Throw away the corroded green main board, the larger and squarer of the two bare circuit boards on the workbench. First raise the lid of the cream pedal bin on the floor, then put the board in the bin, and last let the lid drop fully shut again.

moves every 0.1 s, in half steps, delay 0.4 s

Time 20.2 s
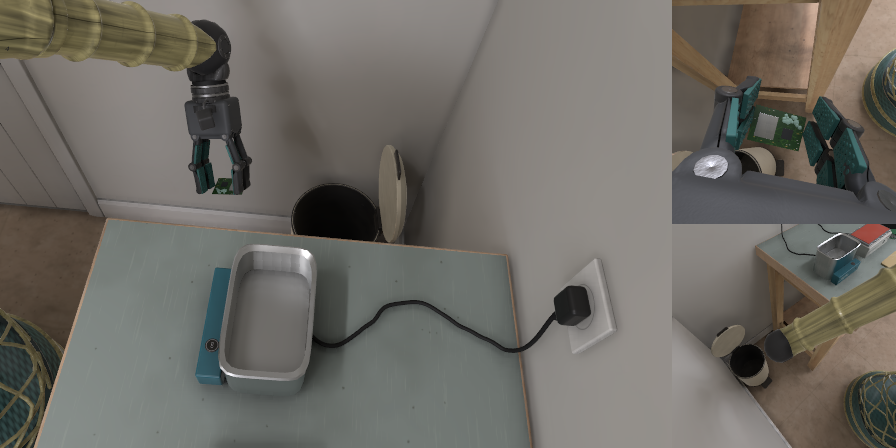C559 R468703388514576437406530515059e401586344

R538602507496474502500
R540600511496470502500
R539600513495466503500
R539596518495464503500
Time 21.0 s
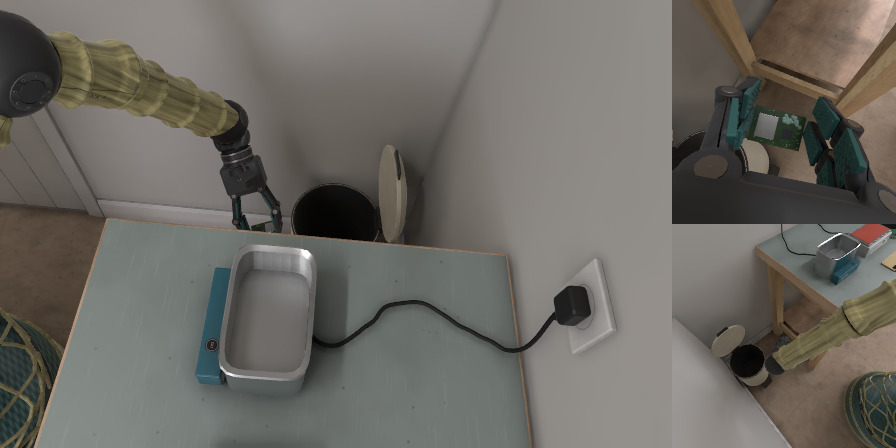C559 R484748391534572440406527479059e416613363

R537560528494460501500
R536552529494462501500
R535548531492462502500
R536544533492462502500
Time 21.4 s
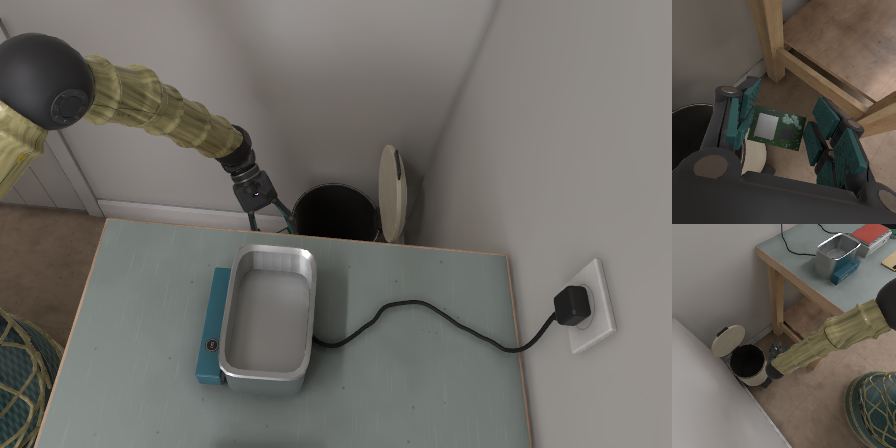C559 R493765396548570448415524453059e420626370

R537540535494462501500e511536508
R536534538494462501500e510532506
R534532539493462499500e506534511
R533530541493462499500e502534512
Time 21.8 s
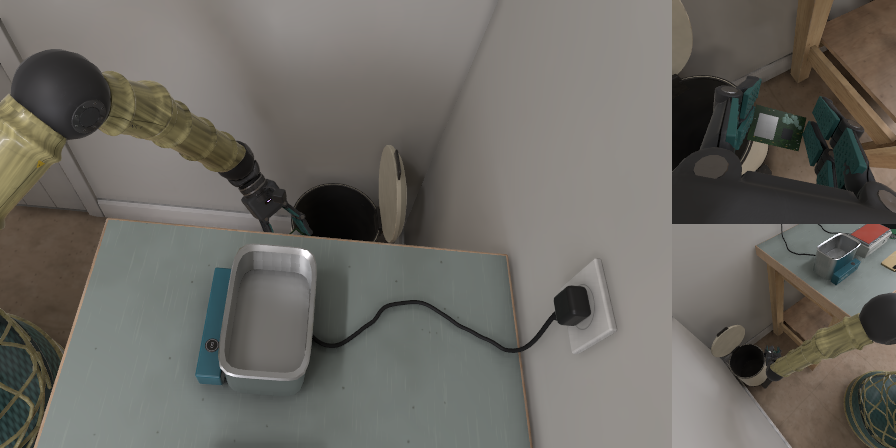C559 R501777403560568459431518430059e421637375

R536528542493462499500
R537526544492462498500
R535524545492462498500
R536524547492464498500
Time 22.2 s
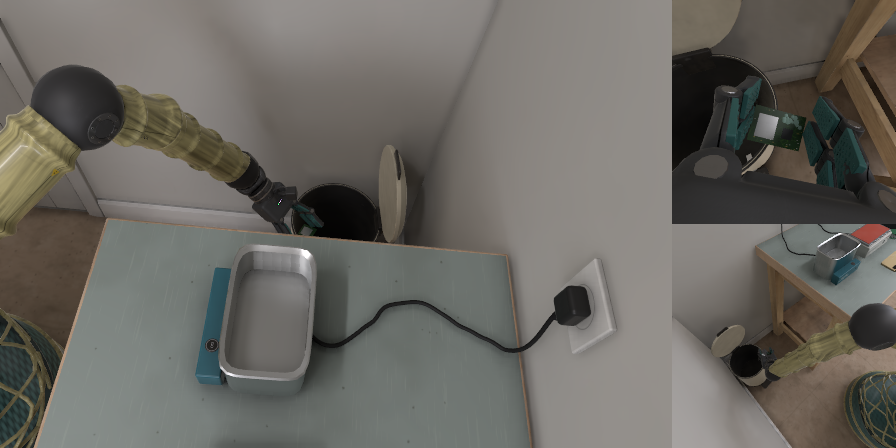C559 R508785411569567473453514413059e423645377

R539526547492464498500
R537530544492466498500
R534526539494470497500e506542506
R526520532496476497500e499532507
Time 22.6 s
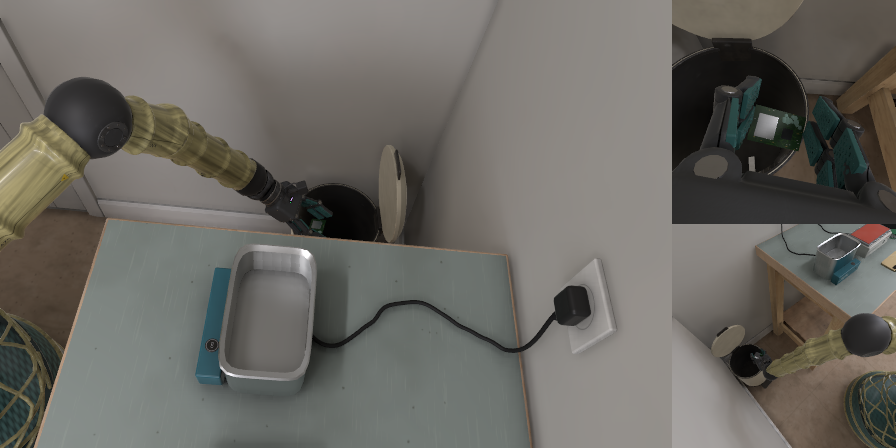C559 R516791421575565488478508403059e424653380

R516516521496484497500
R510506510499490498500
R503502501500496500500
hold
